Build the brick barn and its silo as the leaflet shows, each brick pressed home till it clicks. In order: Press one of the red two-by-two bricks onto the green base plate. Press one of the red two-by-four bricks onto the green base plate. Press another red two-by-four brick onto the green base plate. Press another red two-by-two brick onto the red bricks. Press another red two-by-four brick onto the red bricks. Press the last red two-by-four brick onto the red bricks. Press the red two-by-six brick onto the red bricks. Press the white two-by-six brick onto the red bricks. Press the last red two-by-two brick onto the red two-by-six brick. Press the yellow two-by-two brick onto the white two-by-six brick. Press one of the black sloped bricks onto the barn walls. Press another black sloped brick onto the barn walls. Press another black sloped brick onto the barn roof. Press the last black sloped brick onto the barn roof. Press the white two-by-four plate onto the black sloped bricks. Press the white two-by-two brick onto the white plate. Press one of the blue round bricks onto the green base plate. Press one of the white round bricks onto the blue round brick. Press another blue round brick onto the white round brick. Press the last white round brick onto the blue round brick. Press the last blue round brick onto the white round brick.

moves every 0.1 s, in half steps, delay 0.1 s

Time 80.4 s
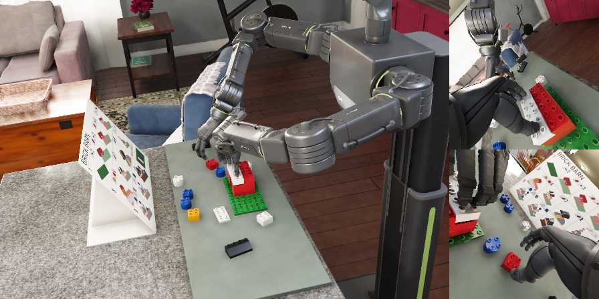C529 R475695590500600500414500449044t513511604i520568605m505568605r491534555l482532550e521619665 L493688556504600506516505401055t513494605i518427605m504427605r490425602l477424592e535628473

L502496500m499496501
L504494501
L504490501t500502500m499496500
L504476499i500501500
L504468499m500499500
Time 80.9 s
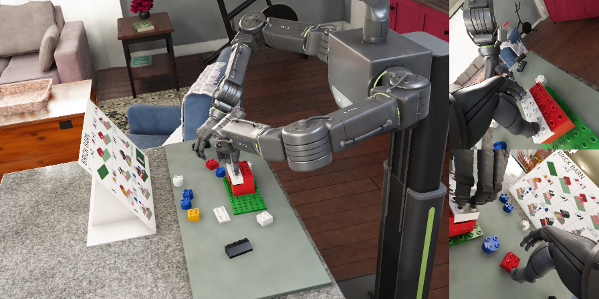C529 R474695591500600500414500449044t513511604i520568605m505568605r491534555l482532550e522619665 L493687556504600503516502401058t513495604i518425606m503425606r490425602l477424592e535626473

L502482498t500499501m501502500
L502506498m501503499
L502526498t500499500e497512506
L502534498e497516506
L504532501e497512506
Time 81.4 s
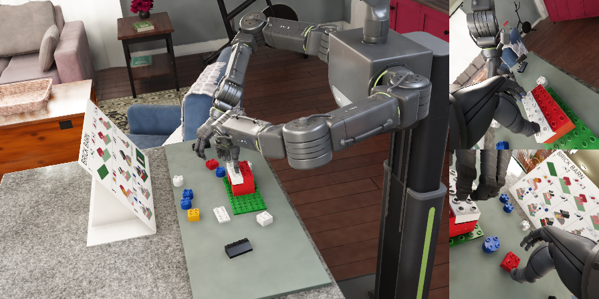C529 R474695591500600500414500449044t513511604i520568605m505568605r491534555l482532550e522619665 L493686556504600502516502401057t513495605i518426606m503426605r490425602l477424592e535626473

L504528501
L504528499
L502530498
L502530498i499498499m500498501
L502530498t500498501
